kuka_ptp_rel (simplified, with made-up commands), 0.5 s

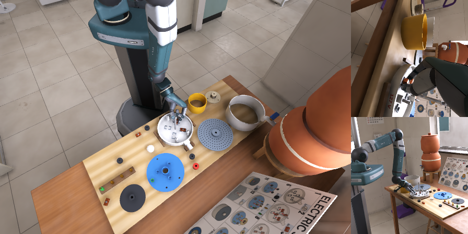R joints -55 65 129 -66 -58, 330 344 39, 67 6 -74, -12 99 -4, 1, tips 16 35 125, 16 58 126, 6 44 66. Torso joints 728. Base. Camera 732 419 748, -51 -10 -86, -23 97 2

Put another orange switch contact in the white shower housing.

PTP_REL {A1 0.25, A2 0.07, A3 0.24, A4 -0.31, A5 -0.15}
GRIP(0.0)
